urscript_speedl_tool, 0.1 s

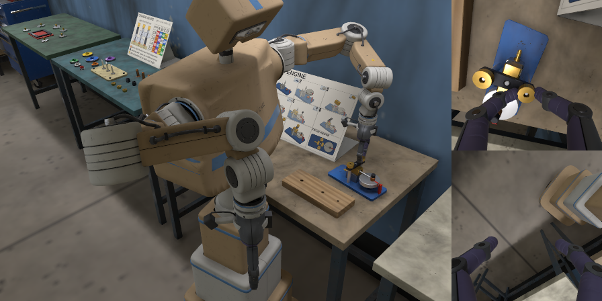R 11 636 544, 0 100 0, -1 0 100, 80, tips 0 -49 146, 0 48 147. L 437 836 1172, 0 100 0, 52 0 86, 17, tips 0 17 145, 0 -17 146. Base. Camera 1794, -4 55 83, 100 7 0

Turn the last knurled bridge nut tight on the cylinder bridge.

speedl(in_tool([0.000, 0.000, 0.000, 0.00, 0.00, 0.00]), a=5) # right
rq_move(92) # right
set_thumb([0.000, 0.000, 0.000]) # right
set_index([0.000, 0.000, 0.000]) # right
speedl(in_tool([-0.004, 0.003, 0.000, -0.04, -0.03, 1.81]), a=5) # left
rq_move(251) # left
set_thumb([0.000, 0.000, 0.000]) # left
set_index([0.000, 0.000, 0.000]) # left
set_base([0.000, 0.000, 0.00])
